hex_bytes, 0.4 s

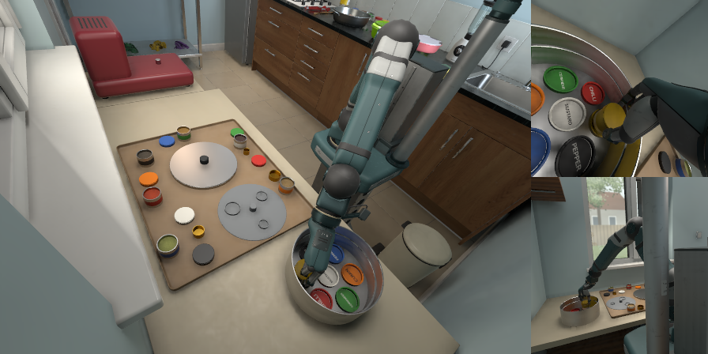R 179 566 250, -7 100 2, -30 -1 -95, 33, tips 15 14 124, 15 79 125, 6 45 63. Base. Camera 626, 10 71 69, 99 -14 0

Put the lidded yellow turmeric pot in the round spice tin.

80D7FA85B800800800CFF8007D080C80183080A800800800800800800
